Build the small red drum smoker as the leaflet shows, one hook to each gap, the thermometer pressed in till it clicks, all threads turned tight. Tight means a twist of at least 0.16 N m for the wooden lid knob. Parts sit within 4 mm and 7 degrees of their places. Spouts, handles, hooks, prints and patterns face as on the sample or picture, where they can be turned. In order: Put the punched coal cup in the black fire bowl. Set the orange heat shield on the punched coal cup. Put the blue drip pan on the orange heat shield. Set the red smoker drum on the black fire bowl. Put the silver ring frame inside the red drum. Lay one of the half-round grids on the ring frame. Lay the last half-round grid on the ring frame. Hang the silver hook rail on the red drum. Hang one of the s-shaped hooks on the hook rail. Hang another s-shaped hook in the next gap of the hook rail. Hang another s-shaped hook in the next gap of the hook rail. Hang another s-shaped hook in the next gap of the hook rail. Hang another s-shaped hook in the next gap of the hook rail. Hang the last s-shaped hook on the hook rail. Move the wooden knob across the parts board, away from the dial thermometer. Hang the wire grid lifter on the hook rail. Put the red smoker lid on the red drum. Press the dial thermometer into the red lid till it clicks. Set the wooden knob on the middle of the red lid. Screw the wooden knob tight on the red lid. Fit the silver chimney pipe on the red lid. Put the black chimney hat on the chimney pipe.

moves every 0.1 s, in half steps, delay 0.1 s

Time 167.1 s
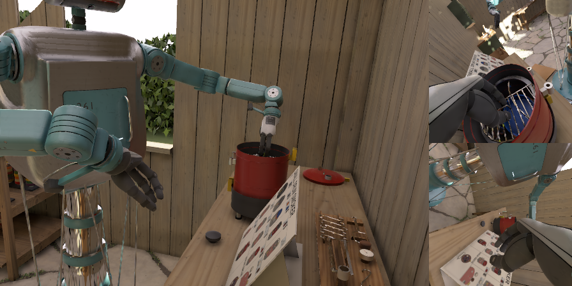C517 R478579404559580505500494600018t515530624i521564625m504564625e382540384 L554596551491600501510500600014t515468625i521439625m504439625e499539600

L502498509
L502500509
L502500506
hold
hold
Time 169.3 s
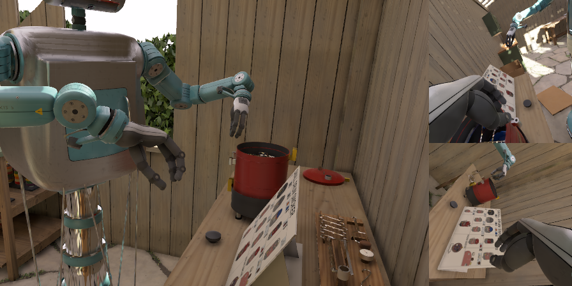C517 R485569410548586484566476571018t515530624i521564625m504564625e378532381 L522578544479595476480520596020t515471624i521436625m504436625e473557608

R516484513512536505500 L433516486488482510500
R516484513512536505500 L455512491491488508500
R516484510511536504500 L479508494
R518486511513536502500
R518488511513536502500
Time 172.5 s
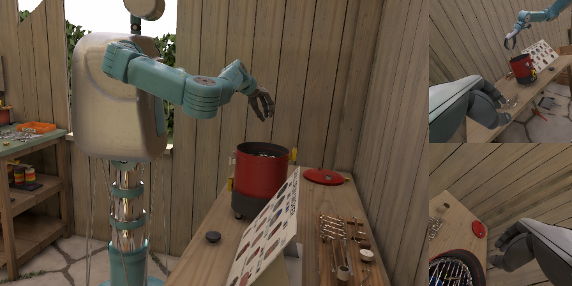C517 R554563562539592505556472578018t515530624i521564625m504564625e500536471 L482581667506591459415526545021t515471625i521436625m504435625e396565678

B500527543
B500521534
B500515524
B500509513
hold
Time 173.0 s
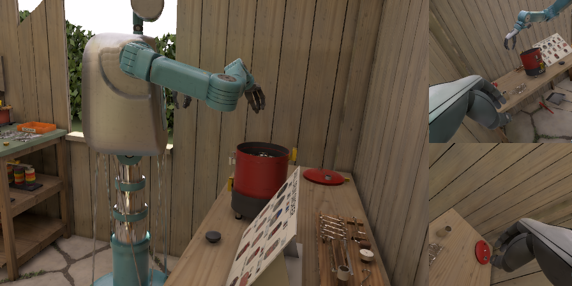C517 R552562594538592511544472585018t515530624i521564625m504564625e513536497 L466581687512591460409526532021t515471625i521436625m504435625e379565686

hold
R501506504502508502500 B500500500
R499516514501516504500
R500536522502524509500
R502556523504530511500
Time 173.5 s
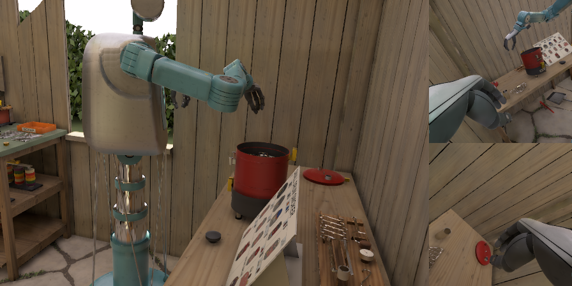C517 R552564598537592510548472583018t515530624i521564625m504564625e514537501 L464581689512591461408526531021t515471625i521436625m504435625e378565686

R502568521504534511500
R502572523504536511500
R499572524504536511500
R500574522504536511500
R502574521504536511500e488540549
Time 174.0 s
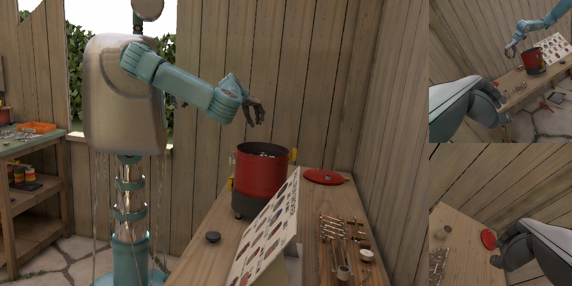C517 R552581604529596503573476564018t515530624i521564625m504564625e513549514 L464581689512591461408526531021t515471625i521436625m504435625e378565686

R502574519504534511500e488536551
R502572519504534511500e483536552
R500574518504536511500e479538553
R500574518504536509500e477534554
R500574518504536511500
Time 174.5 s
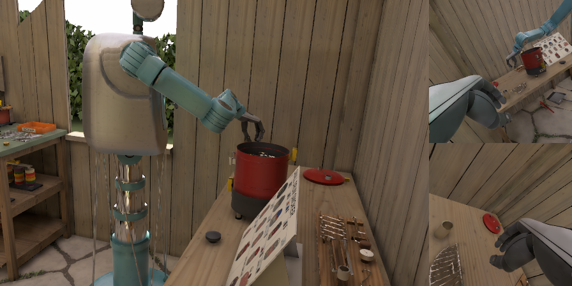C517 R552601609519598499592483536018t515530624i521564625m504564625e509560527 L464581689512591461408526531021t515471625i521436625m504435625e378565686

R502572519504534511500
R503574517504534511500
R503574515504536511500
R501574515504536511500
R499572514504532509500e481498562
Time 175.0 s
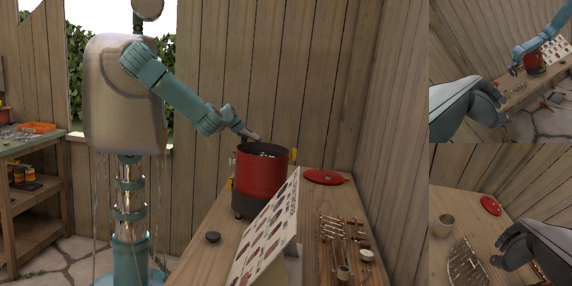C517 R552621613508600498600492503018t515530624i521564625m504564625e502567543 L464581689512591461408526531021t515471625i521436625m504435625e378565686

R502564511504530509500e490484559
R503548505503524507500e492482549
R502532502503516505500e491490535
R500516500502508502500e494496517
hold
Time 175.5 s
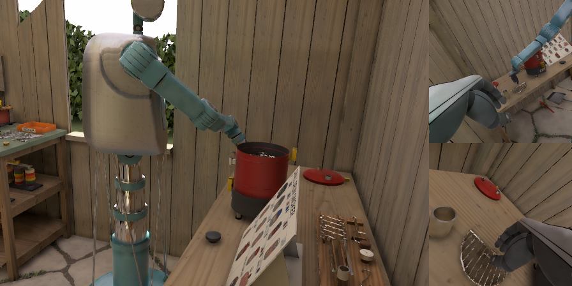C517 R552636616500600500598500479018t515530624i521564625m504564625e498565557 L464581689512591461408526531021t515471625i521436625m504435625e378565686

hold
R502500500
hold
hold
hold
R503510495
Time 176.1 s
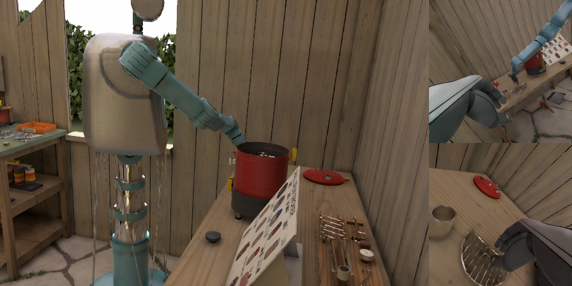C517 R552636616500600500598500478018t515530624i521564625m504564625e498564558 L464581689512591461408526531021t515471625i521436625m504435625e378565686

R504520491500502500500
R504528493e495498513
R502528498e494494519
R502526500e489496522
R500526500
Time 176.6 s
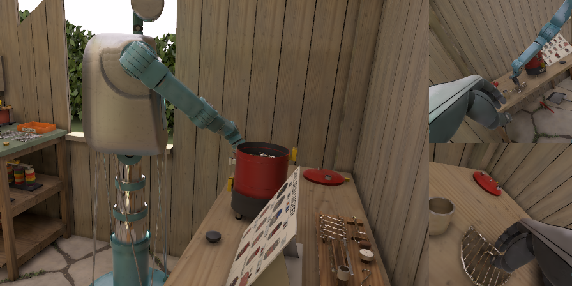C517 R553642614500600500597500477018t515530624i521564625m504564625e496564560 L464581689512591461408526531021t515471625i521436625m504435625e378565686

R500526500
R500522500t500502500i500499500m500498500
R500514500t500504500i500496500m500496500
Rt500504500
R500502500t500504500i500496500m500496500
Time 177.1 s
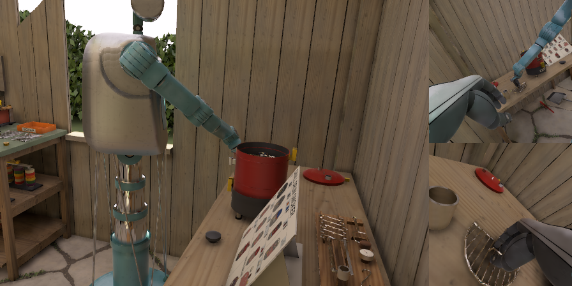C517 R553647614500600500597500478014t515533624i521562625m504561625e492564567 L464581689512591461408526531021t515471625i521436625m504435625e378565686

Rt500504500i500496500m500496500
Ri500496500m500496500
Rt500504500i500496500m500496500
Rt500504500i500496500m500496500
Rt500504500i500496500m500496500
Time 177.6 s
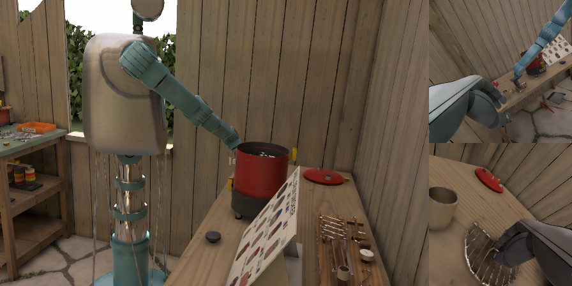C517 R553647614500600500597500478003t515538624i521556625m504556625e492564567 L464581689512591461408526531021t515471625i521436625m504435625e378565686

Rt500504500i500496500m500496500
Rt500502500i500498500m500501500
Rt500503498i500498499m500500499
Rt500505497i500498498m500500499
Rt500504499i500498499
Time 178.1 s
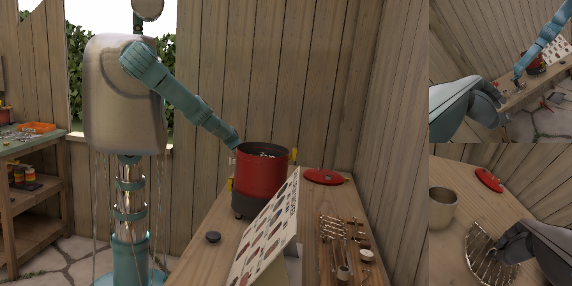C517 R553647614500600500597500478000t515540624i521553625m504554625e492564567 L464581689512591461408526531021t515471625i521436625m504435625e378565686

Rt500503499
Rt500504499m500499500
Rt501505498i500497498
Rm501498499
R500498500500500498500i499496498
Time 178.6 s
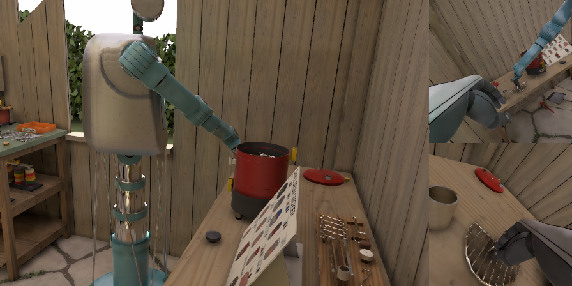C517 R553647614500600500597500477000t515542623i521553625m504554625e492564567 L464581689512591461408526531021t515471625i521436625m504435625e378565686

R498492500498500491500i499497499
R496486499495500483500
R496476501493500474500
R496466501492500468500e508506481
R496458501494498470500t500504499i500496499
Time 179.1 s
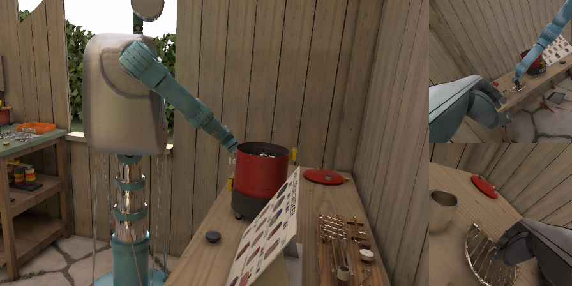C517 R553644614514599496596485478000t516542623i521553624m505553624e493566563 L464581689512591460408526531021t515471625i521436625m504435625e378565686

R498452500495494474500t500505499m500498500
R503434496498484487500t501506498i500495498m500498499
R508412489499472496500t501507498
R518398479500466500500m500498499
R524394472500464500500
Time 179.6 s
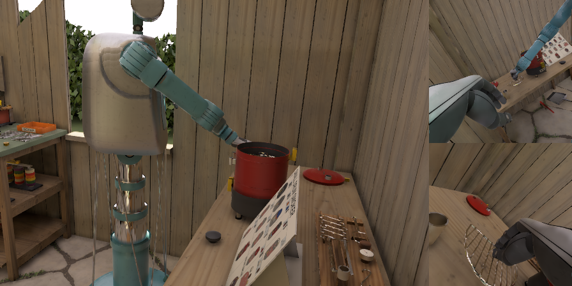C517 R554626613530595498595470492000t516543623i521551624m505552624e502564550 L464581689512591460408526531021t515471625i521436625m504435625e378565686

R531396466500462502500
R535400458500462502500e545436399
R539406449502462502500m500498499e535432397
R539410440502462500500e523432395
R538414434502464500500e511432396
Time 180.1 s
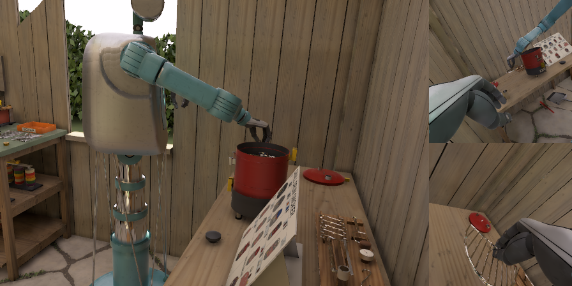C517 R562600602528596508593471524000t516543623i521551624m505552624e514550523 L464581689512591460408526531021t515471625i521436625m504435625e378565686

R535420427500464500500
R532426421500462502500
R528432414500462502500
R519438406502464502500
R510446402502464502500e461432412
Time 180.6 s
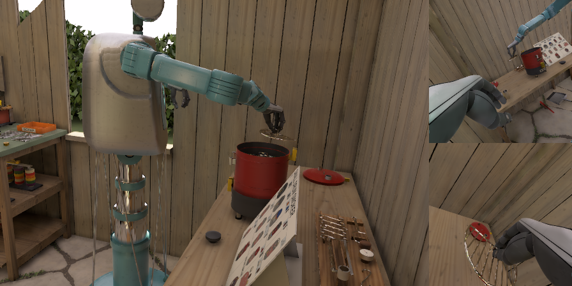C517 R570580582523596517579471554000t516543623i521551624m505552624e513532496 L464581689512591460408526531021t515471625i521436625m504435625e378565686

R497456405500464500500e455436421
R490464410500468500500
R481476411500468502500
R472484407500468502500
R460494406500466502500
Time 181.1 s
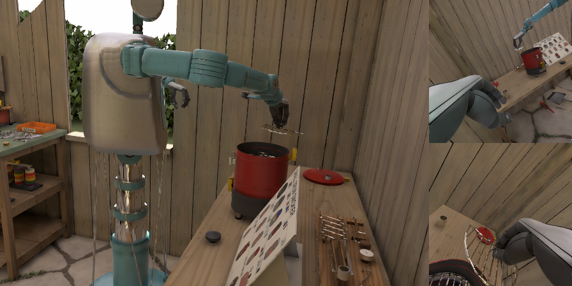C517 R568570558517596524560471575000t516543623i521551624m505552624e501519476 L464581689512591460408526531021t515471625i521436625m504435625e378565686

R445506407500464502500
R437520416502462502500
R437536430502462502500
R447548449500466502500
R466548469500474502500
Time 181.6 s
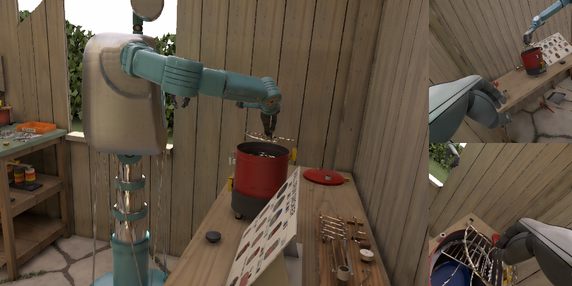C517 R553574536508595529534470589000t516543623i521551624m505552624e486523463 L464581689512591460408526531021t515471625i521436625m504435625e378565686

R484536487500484502500
R495520497
hold
hold
hold
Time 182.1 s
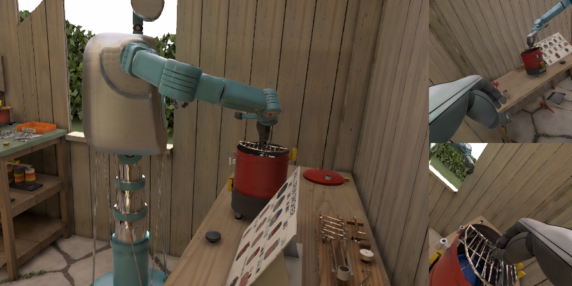C517 R550580533505595529525470592000t516543623i521551624m505552624e484526463 L464581689512591461408526531021t515471625i521436625m504435625e378565686

hold
hold
hold
R500508500501502494500
R500518500504506491500
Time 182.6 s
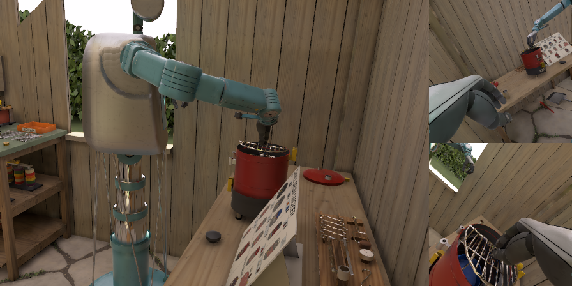C517 R550580533505595529525470592000t516543623i521551624m505552624e484526463 L464581689512591461408526531021t515471625i521436625m504435625e378565686

R498528500504506493500t502506498m500497499
R498534500
R500544500
R502550500t500506498m500498499
R501546496m500499500
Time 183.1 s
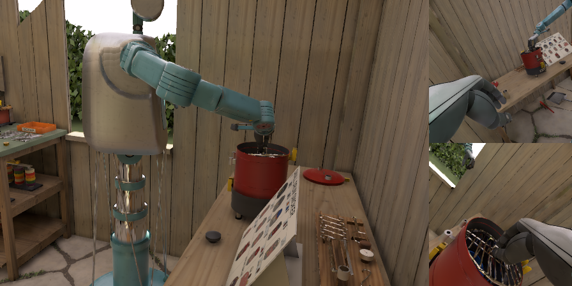C517 R550589534510595531526468591000t516545623i521553625m505551624e484528463 L464581689512591460408526531021t515471625i521436625m504435625e378565686

R501534496t500505498e509506506
R501526496
R500520498i499493498m500498499
R498512498
hold
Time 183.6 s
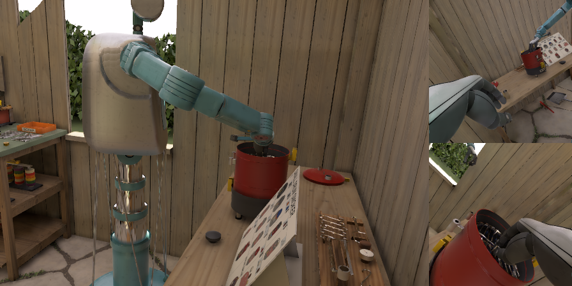C517 R550597534510595531526468591000t515545623i521554625m504552625e485531464 L464581689512591460408526531021t515471625i521436625m504435625e378565686

hold
Rt501506498
hold
hold
R500500502489500504500
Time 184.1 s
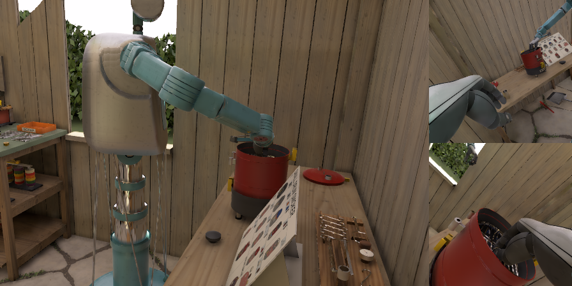C517 R550597533510595531527468591000t515544623i521552625m504551625e485531464 L464581689512591461408526531021t515471625i521436625m504435625e378565686

R499500504476500507500t501503499i500496499m500500499
R501498506472500509500t501499500i500499500m500501500
R501498504472500509500t500494501i500504500m500505501
R501498504472500509500t500489501i500508500m500510501
R501496504472502507500i500508500
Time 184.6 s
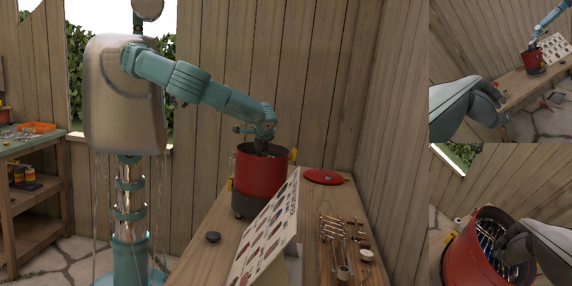C517 R550597533504599510528489595000t514541624i521554625m504554625e489527466 L464581689512591461408526531021t515471625i521436625m504435625e378565686

R502496502481502504500
hold
hold
Rt501499500
hold
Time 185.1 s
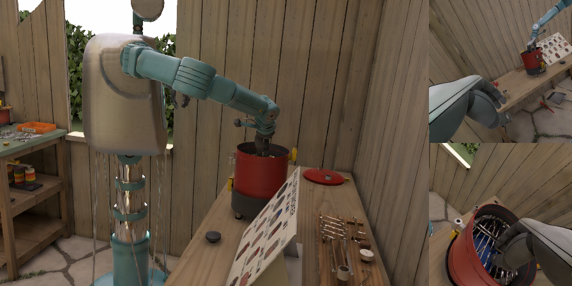C517 R550597533501600499529500596014t515533624i521561625m504562625e493525468 L464581689512591461408526531021t515471625i521436625m504435625e378565686

hold
R515500497
R530498494
R536498495
R535500499
R525500509
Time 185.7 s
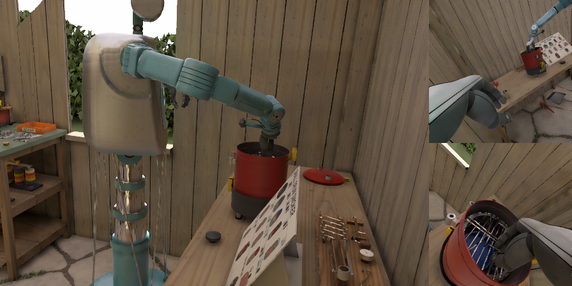C517 R555597533501600499529500596014t515532624i521561625m504562625e495525471 L464581689512591461408526531021t515471625i521436625m504435625e378565686

R513500517
R505500515
R498498512
R493500507
R491500502
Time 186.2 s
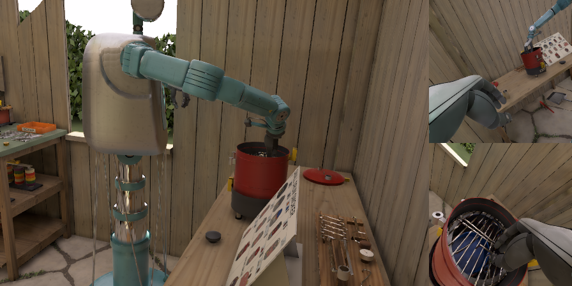C517 R559597535501600499529500596014t515532624i521561625m504562625e498526474 L464581689512591461408526531021t515471625i521436625m504435625e378565686

hold
hold
hold
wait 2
R502490500e502490500 L520496490505504497500
R504478499t500500501e502486500 L545490478509510494500
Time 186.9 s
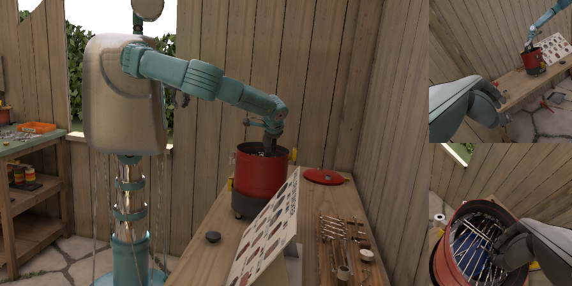C517 R557597536501600499529500596014t515532624i521561625m504562625e498526473 L464581689512591461408526531021t515471625i521436625m504435625e378565686

R506462499e498484498 L572490468514518491500
R504454499e497482495 L592492459518520489500
R509448496502500500500 L601496455521522488500
R519450487504502499500t500500499 L601498453521522486500
R543460470511506498500 L604498451519522486500
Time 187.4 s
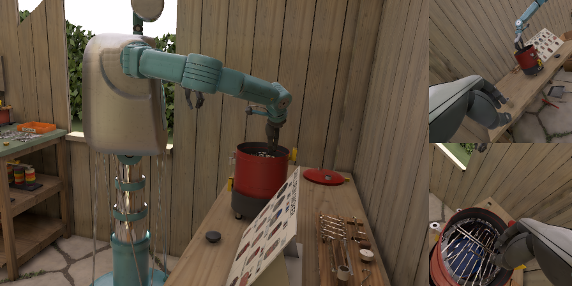C517 R559585535501600500529499596014t515532625i521561625m504562625e497522472 L486579679515595473418527550021t515471625i521436625m504435625e392564699

R562476453515510497500 L604498451519522487500
R577488444517512495500 L603500453514516491500e610486530
R580496445517512495500 L603502455509508494500e611510504
R564500456513510496500 L600502457503504495500e611528484
R543502470509506498500 L592502459
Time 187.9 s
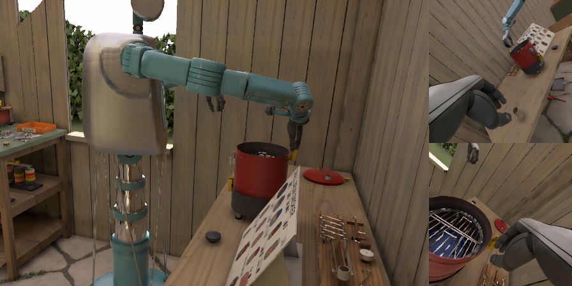C517 R577580523505599514537485592014t515532624i521561625m504562625e500524475 L513579668519597483428525565021t515471625i521436625m504435625e419559709

R521502486 L572504468
R507502495500502498500 L549502477
L525502489
hold
L500500500500500500500
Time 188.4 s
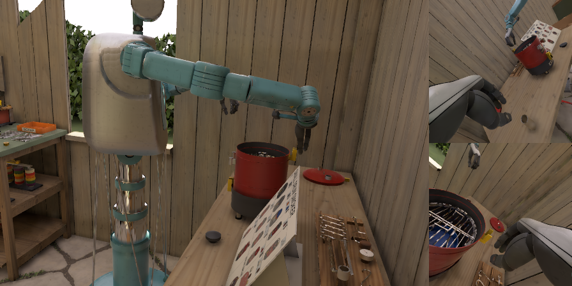C517 R581581521507598516539482590014t515532624i521561625m504562625e502526478 L527580662519597483429526565021t515471625i521436625m504435625e437564704

hold
hold
B500498501
B499491503
L500500498 B498481506
B497471509
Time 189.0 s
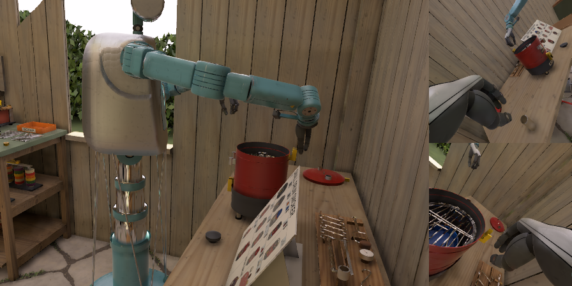C517 R581581520507599516538483591014t515532624i521561625m504562625e503526477 L526580660519596482428526565021t515471625i521436625m504435625e437564702

B496462512
B495454514
B494448516
B494442518
B494438520
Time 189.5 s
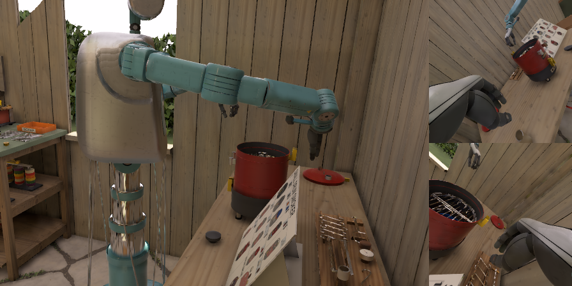C517 R587581504506598516534483593014t515532624i521561625m504562625e510526459 L525580641520596483425526561021t515471625i521436625m504435625e434564681

B493435521
B493433521
B493433521
B494435521
B494438520
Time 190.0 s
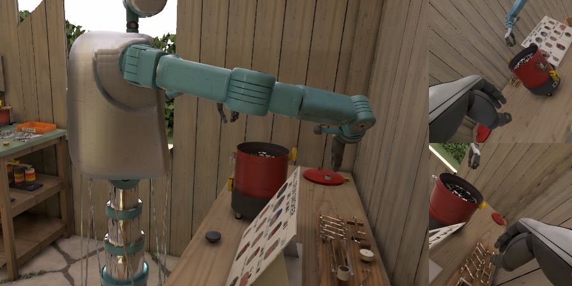C517 R597581480504598517526483595014t515532624i521561625m504562625e524526430 L524580612522597485420526555021t515471625i521436625m504435625e430564645

B494443518
B495449516
B495455514
B496463512
B497472509
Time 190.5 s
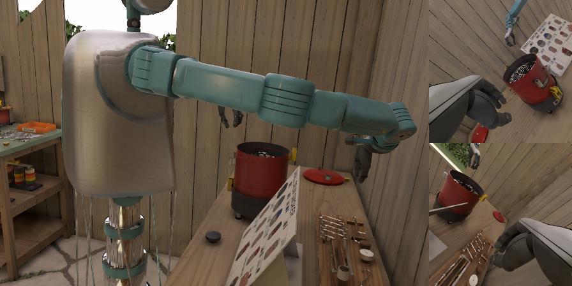C517 R607581462503598517520483596014t515532624i521561625m504562625e538526406 L526580589522597487417526549021t515471625i521436625m504435625e430564615

B498482506
B499492503
hold
hold
hold
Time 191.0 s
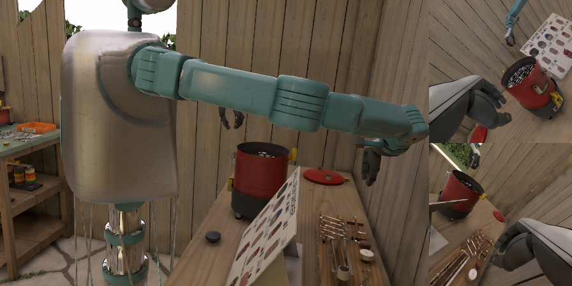C517 R610581459503598517518483597014t515532624i521561625m504562625e543526400 L526580585523597487416526548021t515471625i521436625m504435625e430564606

hold
R489510484497500501500t500498500i500502500m500502500 L499500506
R477524472495502502500t500493500i500508500m500507500 L498502514
R472550464493504501500t500487500i500513500m500513500 L497502512500498500500
R471574461491504500500t500486500i500514500m500513500 L498500504
